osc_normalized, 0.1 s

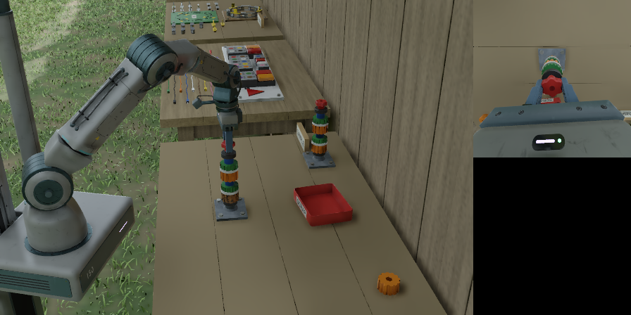R 382 477 238, 0 0 -100, -40 92 0, 37. Base. Camera 787 -1048 1006, -21 86 -46, 97 23 -3

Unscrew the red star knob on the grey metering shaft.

[0.000, -0.003, 0.000, 0.000, 0.000, 0.000, 0.02, 0.000, 0.000, 0.000]
